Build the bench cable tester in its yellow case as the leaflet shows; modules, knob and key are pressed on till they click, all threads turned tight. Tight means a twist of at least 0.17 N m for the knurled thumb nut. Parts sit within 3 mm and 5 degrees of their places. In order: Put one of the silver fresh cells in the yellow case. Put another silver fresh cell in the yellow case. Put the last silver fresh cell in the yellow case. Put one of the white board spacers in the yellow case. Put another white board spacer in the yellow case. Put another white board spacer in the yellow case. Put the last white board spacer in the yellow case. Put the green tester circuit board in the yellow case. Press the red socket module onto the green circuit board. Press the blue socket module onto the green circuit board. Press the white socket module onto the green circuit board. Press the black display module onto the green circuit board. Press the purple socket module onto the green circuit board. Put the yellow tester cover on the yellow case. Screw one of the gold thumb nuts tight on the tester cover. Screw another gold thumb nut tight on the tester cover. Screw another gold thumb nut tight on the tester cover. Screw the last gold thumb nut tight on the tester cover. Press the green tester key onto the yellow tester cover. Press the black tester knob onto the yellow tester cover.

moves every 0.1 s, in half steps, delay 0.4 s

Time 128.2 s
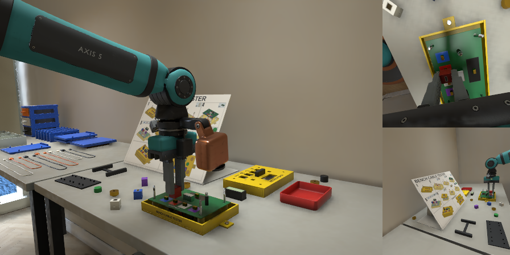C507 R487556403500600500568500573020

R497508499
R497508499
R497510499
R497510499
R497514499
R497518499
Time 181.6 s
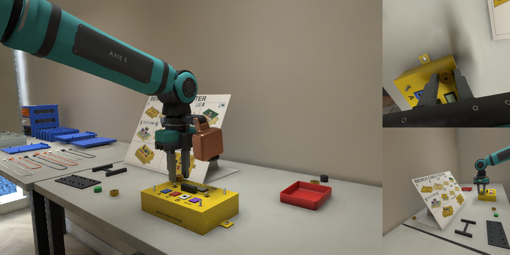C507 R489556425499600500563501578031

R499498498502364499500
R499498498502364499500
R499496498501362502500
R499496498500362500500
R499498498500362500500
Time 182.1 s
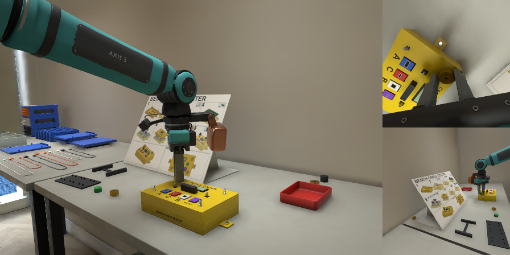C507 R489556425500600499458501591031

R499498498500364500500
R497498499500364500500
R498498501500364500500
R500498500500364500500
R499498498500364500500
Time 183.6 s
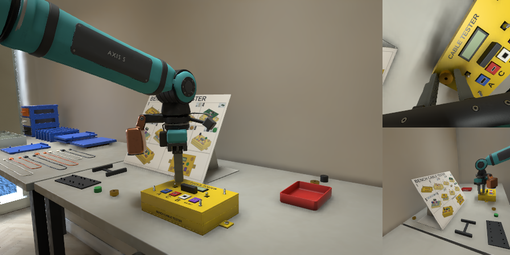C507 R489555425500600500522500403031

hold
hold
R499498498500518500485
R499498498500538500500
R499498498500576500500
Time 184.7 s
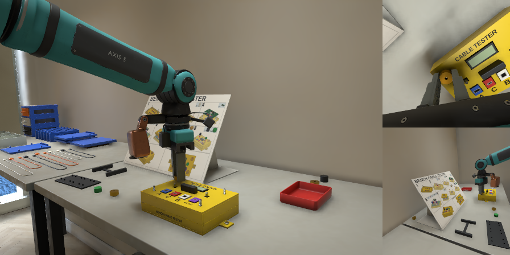C507 R489555425500600500520500402022

R499498498500638500500
R499498498500638500500
R499498498500636500500
R499498498500636500500
R499498498500636500500
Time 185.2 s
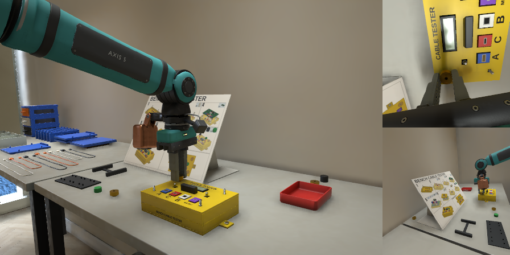C507 R489555425500600500428500431022

R499498498500636500500
R499498498500636500500
R499498498500636500500
R499498498500638500500
R500498500500638500500
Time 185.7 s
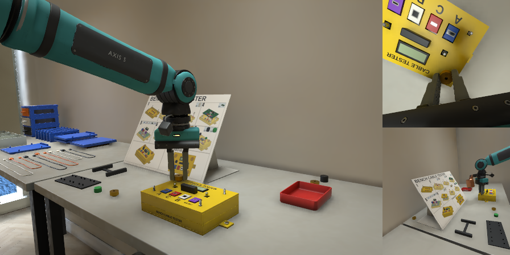C507 R489555425500600500403500525022

R499498498500638500500
R499498498500636500500
R499498498500636500500
R499498498500636500500
R499498498500636500500
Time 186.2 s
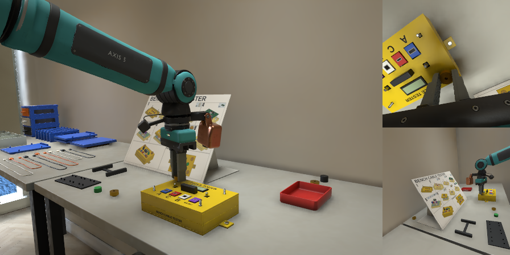C507 R489556425500600500470500595022

R499498498500636500500
R499498498500638500500
R499498498500638500500
R499498498500638500500
R499498498500636500500
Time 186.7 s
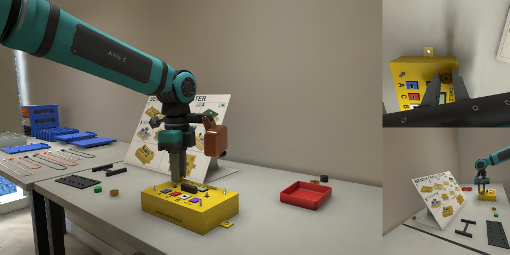C507 R489556425500600500564500577022

R499498498500636500500
R499498498500616500500
R499498498500574500500
hold
R499498498500508500500
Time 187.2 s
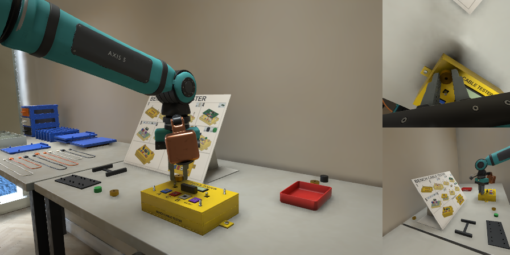C507 R489556425500600500599500486022

hold
hold
R499498498500484500510
R499498498500462500509
R499498498500424500500
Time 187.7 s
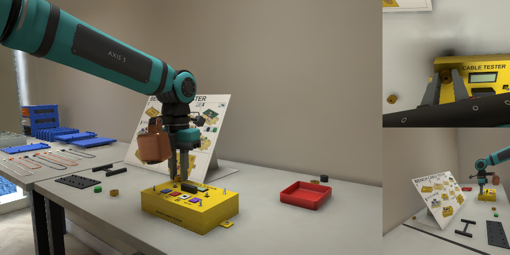C507 R489556425500600500584500446022

R499498498500394500500
R499496498500372500500
R499496498500366500500
R499498498500364500500
R497498499502364499500
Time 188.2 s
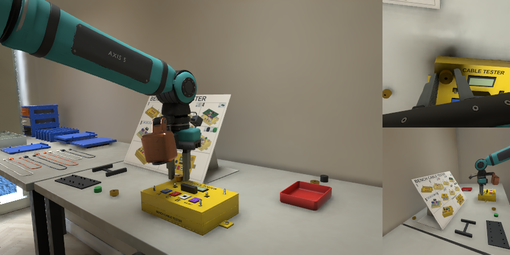C507 R489556425500600500596500471031

R498498501502364499500
R497498499502364499500
R499498498500362500500
R499498498500362500500
R499496498500362500500
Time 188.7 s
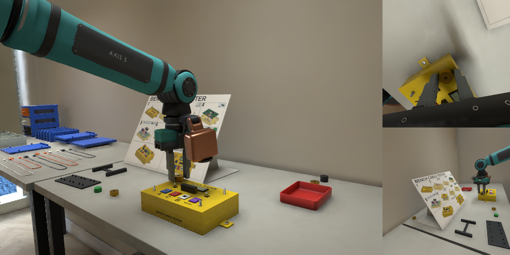C507 R489556425499600500577500564031

R499498498502364499500
R499498498502364499500
R499498498502364499500
R499498498500364500500
R499498498500364500500
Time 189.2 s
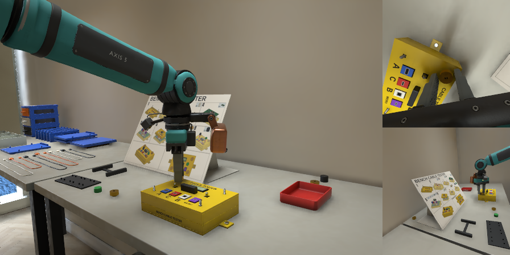C507 R489555425499600500487500599031

R499498498500364500500
R500496500502364499500
R497496499500364500500
R497498499500362500500
R497498499500362500500
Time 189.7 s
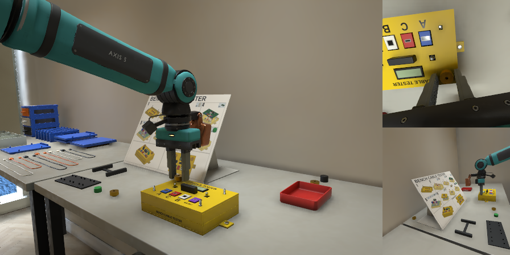C507 R489556425500600499409500542031

R499498498500362500500
R499498498500364500500
R499498498500364500500
R500498500498364501500
R500496500498364501500
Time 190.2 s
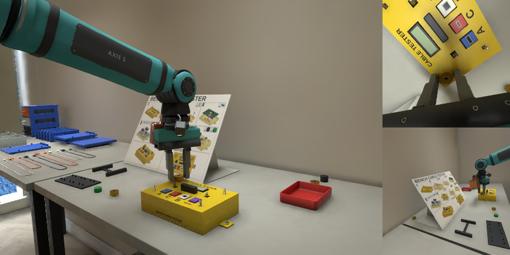C507 R489555425501600500417500445031

R499498498498364501500
R499498498500364500500
R499498498500384500500
R497498499500426500500
hold
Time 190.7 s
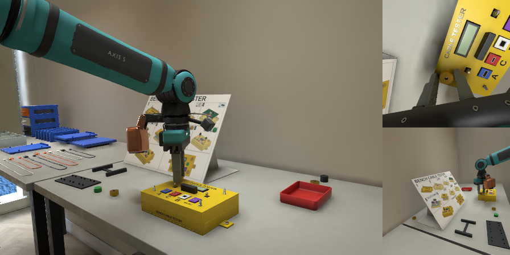C507 R489555425500600500502500400031

R497498499500492500500
hold
hold
hold
R499498498500516500485
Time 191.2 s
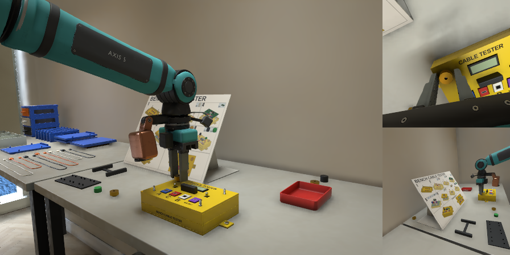C507 R489555425500600500561500420031

R499498498500538500500
R499498498500576500500
R499498498500606500500
R499498498500628500500
R499498498500634500491
R499498498500636500500
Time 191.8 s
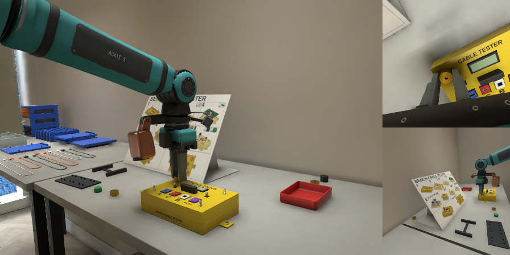C507 R489555425500600500545500411024

R499498498500636500500
R499498498500638500500
R499498498500638500500
R499498498500638500500
R499498498500636500500
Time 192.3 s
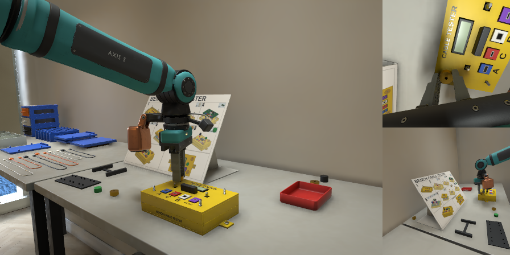C507 R489555425500600500443500418024

R499498498500636500500
R499498498500636500500
R499498498500636500500
R499498498500636500500
R499498498500636500500
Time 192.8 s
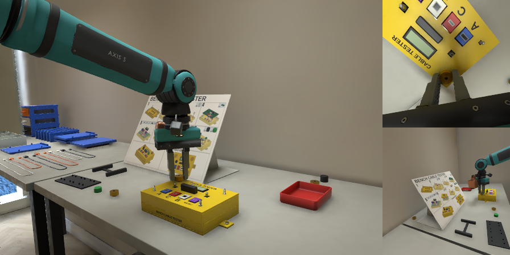C507 R489556425500600500400500495024

R499498498500638500500
R499498498500638500500
R499498498500638500500
R499498498500636500500
R499498498500636500500
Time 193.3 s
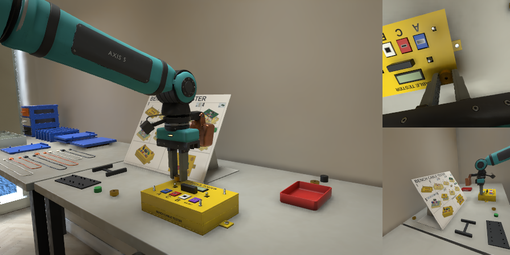C507 R489556425500600500442500582024

R499498498500636500500
R499498498500636500500
R499498498500636500500
R499498498500638500500
R499498498500638500500
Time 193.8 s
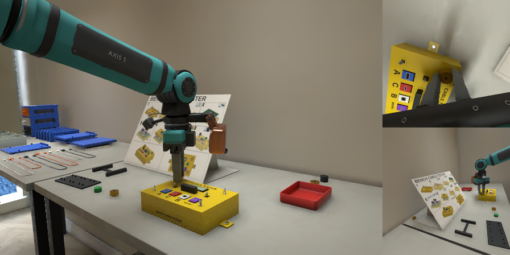C507 R489556425500600500538500592024

R499498498500638500500
R499498498500636500500
R499498498500636500500
R499498498500616500500
R499498498500574500500
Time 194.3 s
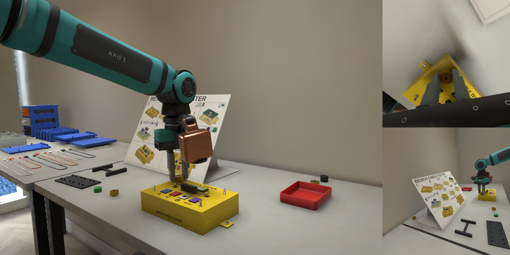C507 R489556425500600500599500516024

hold
R499498498500508500500
hold
hold
R499498498500484500510
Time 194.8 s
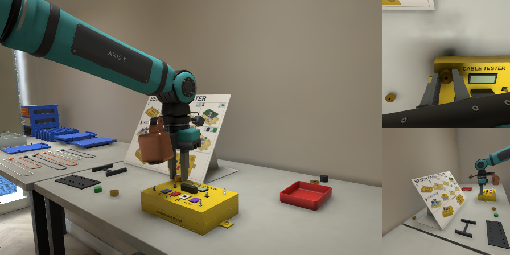C507 R489556425500600500585500447024

R499498498500462500507
R499498498500424500500
R499496498500394500500
R499496498500372500500
R499498498500366500500
R500498500500364500500
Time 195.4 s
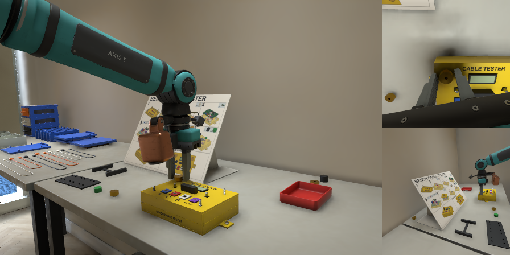C507 R489556425500600500590500457031

R498498501502364499500
R497498499502364499500
R497498499502364499500
R499498498499362498500
R499498498499362498500
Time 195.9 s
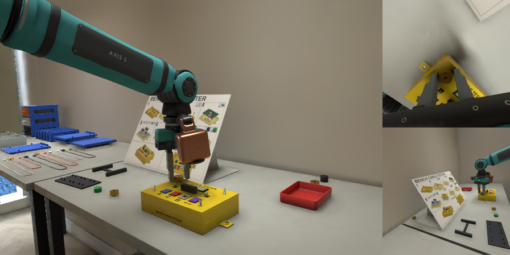C507 R489556425499600500588501547031

R499498498500362500500
R499498498502364499500
R499496498502364499500
R499496498502364499500
R499496498500364500500
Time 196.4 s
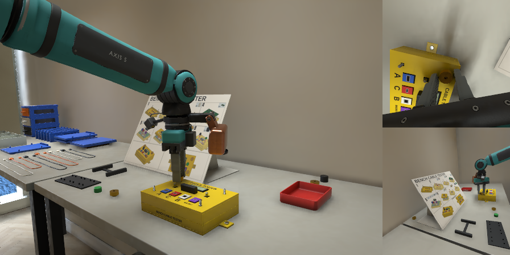C507 R489556425500600499507501600031

R499498498500364500500
R499498498500364500500
R497498499500364500500
R497498499500364500500
R499498498500362500500
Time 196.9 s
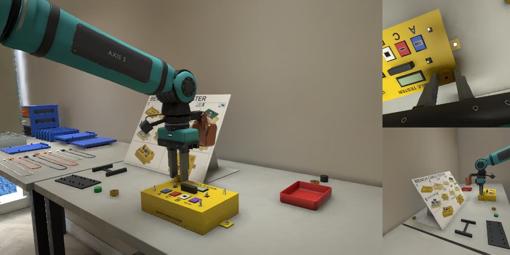C507 R489555425500600500419500559031

R499498498500362500500
R499498498500362500500
R499498498500364500500
R499498498498364501500
R499498498498364501500
